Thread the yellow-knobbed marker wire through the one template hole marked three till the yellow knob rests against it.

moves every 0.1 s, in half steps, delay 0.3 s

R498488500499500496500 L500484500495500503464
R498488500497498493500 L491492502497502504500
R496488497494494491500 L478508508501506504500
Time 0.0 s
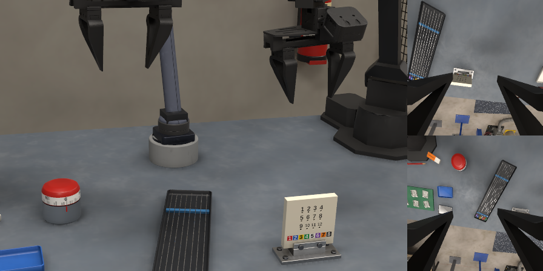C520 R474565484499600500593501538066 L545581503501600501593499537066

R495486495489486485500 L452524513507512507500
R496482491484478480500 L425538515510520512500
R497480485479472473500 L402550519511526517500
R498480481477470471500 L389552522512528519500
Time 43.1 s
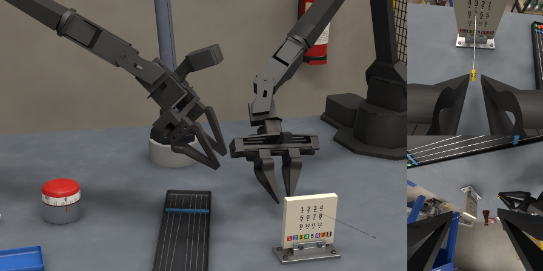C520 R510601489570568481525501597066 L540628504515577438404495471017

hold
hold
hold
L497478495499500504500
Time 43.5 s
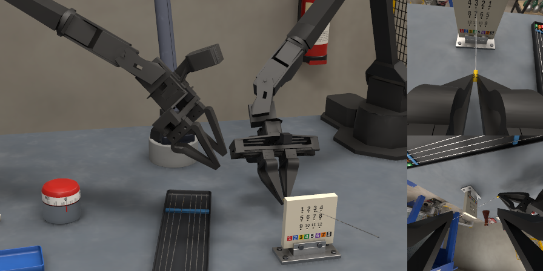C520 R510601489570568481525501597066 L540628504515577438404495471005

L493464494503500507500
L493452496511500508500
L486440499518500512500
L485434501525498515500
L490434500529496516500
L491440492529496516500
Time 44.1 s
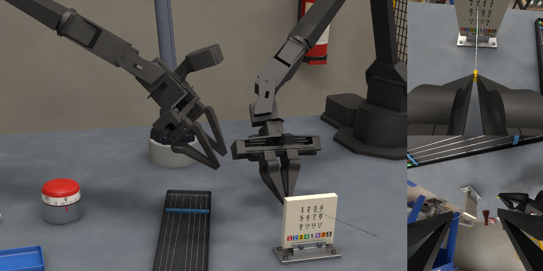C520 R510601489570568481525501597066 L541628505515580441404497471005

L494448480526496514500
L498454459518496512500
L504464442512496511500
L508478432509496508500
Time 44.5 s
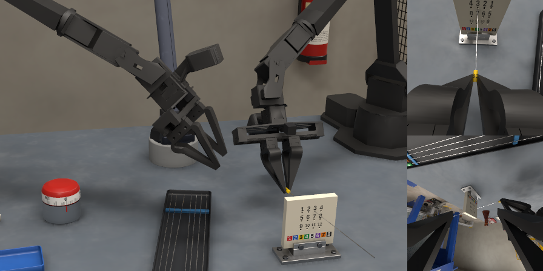C520 R510601489570568481525501597066 L540622506511591459404499472005

L510482433
L506484442
L503484456
L498484471
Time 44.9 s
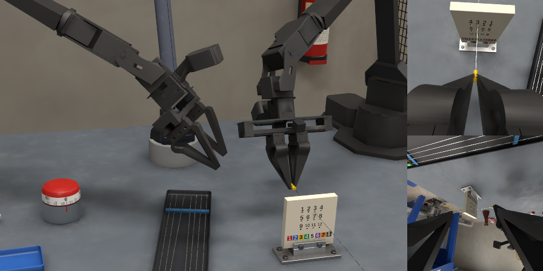C520 R510601489570568481525501597066 L540618499508594466404498471005

L498484481
hold
hold
hold
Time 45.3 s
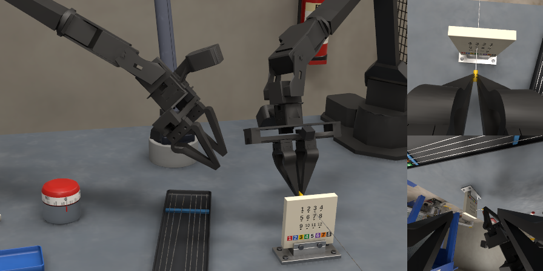C520 R510601489570568481525501597066 L542618492508594468405497470005

L503486476
L509486459
L514486452498500502500
L514486452
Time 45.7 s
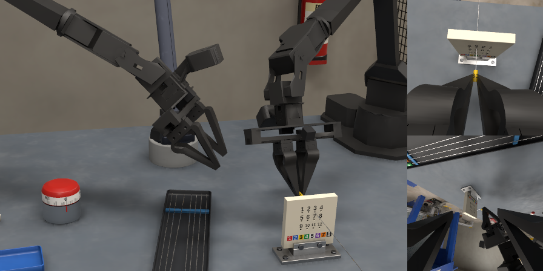C520 R510601489570568481525501597066 L542618492507594468405497470005

L510484461
L502484470
hold
hold
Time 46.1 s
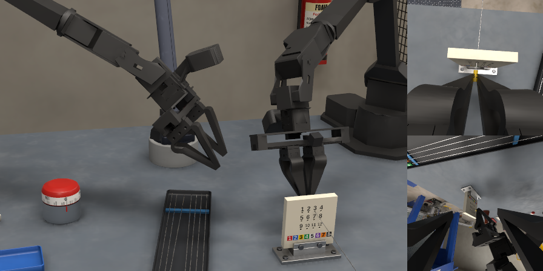C520 R510601489570568481525501597066 L544618485508595468405498470004

hold
hold
hold
hold
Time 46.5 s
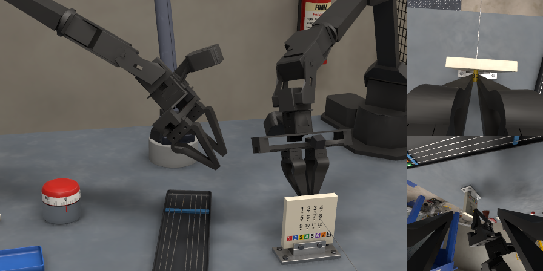C520 R510601489570568481525501597066 L544618484508595468405498470004

L500484490496500501511
hold
hold
hold
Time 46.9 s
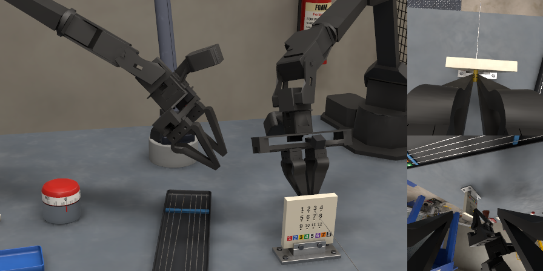C520 R510601489570568481525501597066 L544618484508595468405498470004

hold
hold
hold
hold
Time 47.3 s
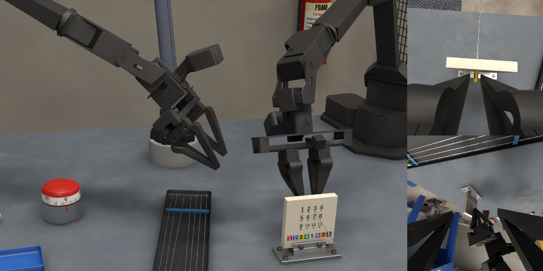C520 R510601489570568481525501597066 L544618484508595468405498470015

hold
hold
R495472503 L496480501495500503540
R487462505499500494500 L491474514493502505540
R471448510 L486470538493502505540
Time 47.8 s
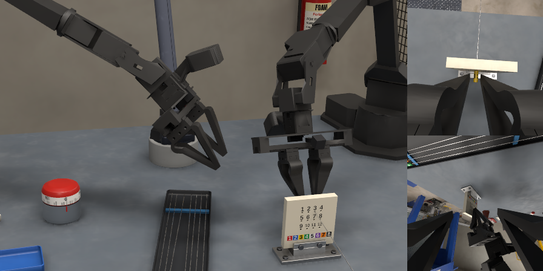C520 R510601489570568481525501597066 L544618484508595468405498470015

R458436514 L478456559493504507540
R451434519 L472436576494502507500
R449438520 L474422587497502505500
R456446517 L475412589499500504500
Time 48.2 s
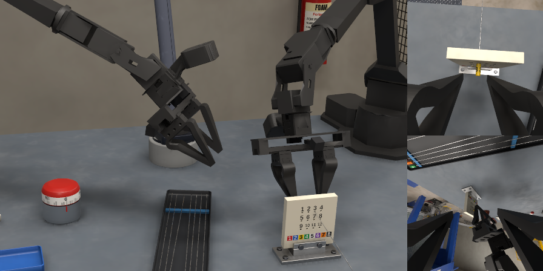C520 R506598490570568481525501597066 L544619489507595469405498470044

R466456515 L478410585499500504500
R480466510 L481420570499500504500
L488434551
L494450529
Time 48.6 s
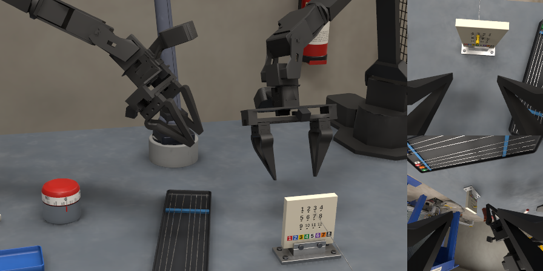C520 R499593492571568481525501597066 L540610503507595470404497471066

L497462514497500505500
hold
hold
hold
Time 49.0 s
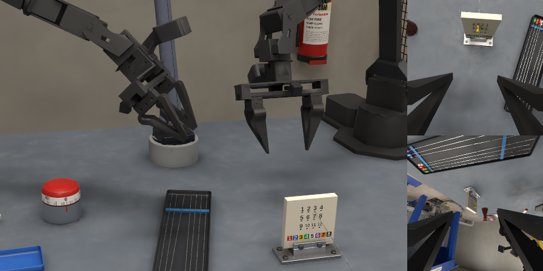C520 R498592493571568481525501597066 L538605509507596471404498471066

hold
hold
hold
hold
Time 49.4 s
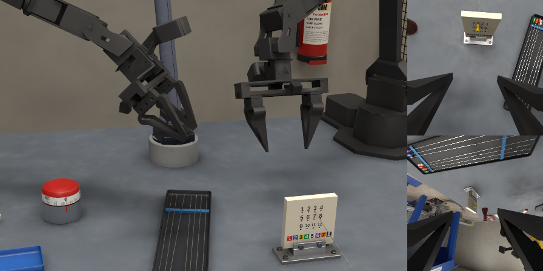C520 R498592493571568481525501597066 L538605509506596472404497471066

hold
hold
hold
hold
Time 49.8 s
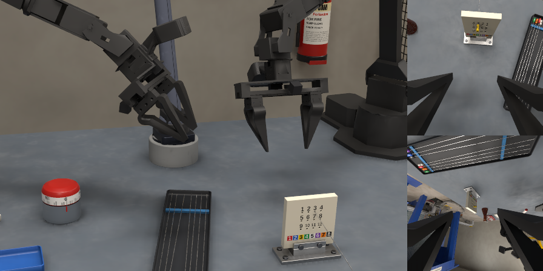C520 R498592493571568481525501597066 L538605509506596472404497471066

done
